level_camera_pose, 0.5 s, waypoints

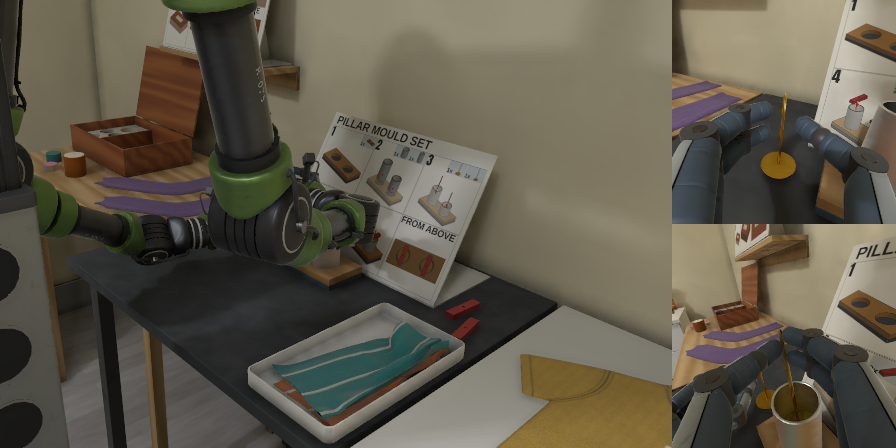R -69 414 1224, -24 0 97, 97 3 24, 1, tips 0 -10 146, 12 7 147, -12 9 147. L -168 506 1274, 39 0 92, 92 0 -39, 20, tips 0 19 145, 12 -18 147, -12 -18 147. Base. Camera 1394, 2 39 92, 100 -5 0
R483604556476500597597503524001t500500500i500500500m500500500 L458626569539500592592500461020t500500500i500500500m500500500 B500500500

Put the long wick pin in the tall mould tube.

R483615556476499597597504524000t500502499i500497499m500498500 L458626568t500501500
